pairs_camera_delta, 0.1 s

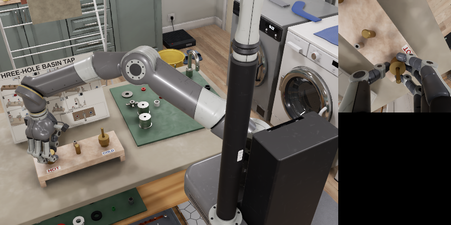R -443 148 1381, 1 79 61, -30 58 -76, 34, tips 0 -22 173, 30 12 173, 0 35 178, -30 12 173. Base. Camera 1054, -2 -79 -61

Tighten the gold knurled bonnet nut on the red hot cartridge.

position x=+1 y=+1 z=-3 rotation rx=+0.5 ry=+4.5 rz=+3.2 grip=-15 thumb thumb_x=+0 thumb_y=+15 thumb_z=-6 index index_x=+0 index_y=+2 index_z=+1 middle middle_x=+0 middle_y=-22 middle_z=-5 ring ring_x=+0 ring_y=+2 ring_z=+1 | base forward=+0 left=+0 turn_left=+0.0
